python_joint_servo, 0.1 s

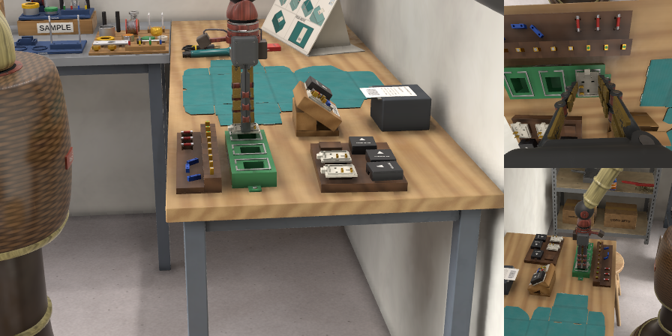R joints -11 21 36 95 0 28 6, 550 99 70, 0 0 -100, -9 100 0, 43. Torso joints 226. Base. Camera 569 -1565 603, 0 93 -36, 100 0 -1
arm.servo_j([-0.187, 0.368, 0.623, 1.655, -0.004, 0.488, 0.098])
arm.gripper.move(0.043)
torso.move(0.226)
base.move(0.000, 0.000, 0.000)

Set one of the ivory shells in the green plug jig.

arm.servo_j([-0.170, 0.390, 0.615, 1.635, 0.059, 0.518, 0.026])
arm.gripper.move(0.038)
